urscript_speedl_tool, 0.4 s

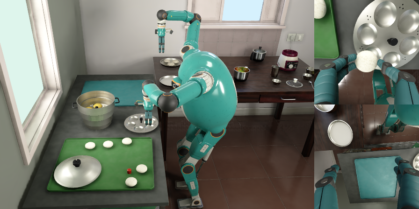R 41 715 2048, 0 100 0, 4 0 -100, 126, tips 0 -75 146, 12 74 147, -12 74 147. L -34 974 1468, 1 100 0, -1 0 100, 47, tips 0 33 145, 12 -31 146, -12 -32 146. Base. Camera 1046, 1 51 86, 100 -2 0

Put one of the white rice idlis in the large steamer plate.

speedl(in_tool([0.000, 0.000, 0.000, 0.00, 0.00, 0.00]), a=5) # right
rq_move(0) # right
set_thumb([0.000, 0.000, 0.000]) # right
set_index([0.000, 0.000, 0.000]) # right
set_middle([0.000, 0.000, 0.000]) # right
speedl(in_tool([-0.004, 0.035, -0.002, 0.00, 0.00, 0.00]), a=5) # left
rq_move(190) # left
set_thumb([0.000, 0.000, 0.000]) # left
set_index([0.000, 0.000, 0.000]) # left
set_middle([0.000, 0.000, 0.000]) # left
set_base([0.000, 0.000, 0.000])
